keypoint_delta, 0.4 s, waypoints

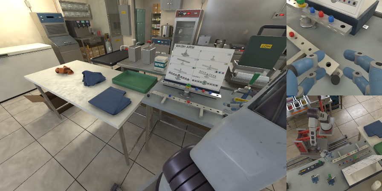R 519 425 455, -15 59 79, 98 0 19, 33, tips 18 -24 147, 18 25 147, -18 24 147, -18 -24 147. Base. Head -31 37. Camera 1388, 0 60 80, 100 0 0

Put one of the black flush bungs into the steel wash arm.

R504545504499512488489512491t500501500i500499500m500498500r500501500 B500500500
